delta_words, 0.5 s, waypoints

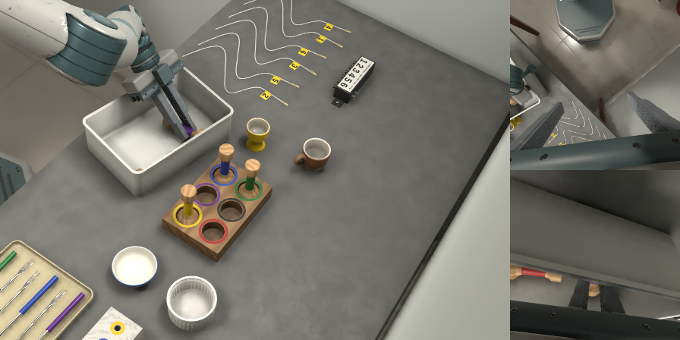R -44 1159 975, 51 78 -36, 58 0 81, 17. L -204 861 1311, 0 100 0, -38 0 92, 128. Camera 1182, 7 80 60, 100 -9 0

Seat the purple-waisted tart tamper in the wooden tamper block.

R up 81 tipnear 1 cw 1 close 17 L right 1 tipaway 0
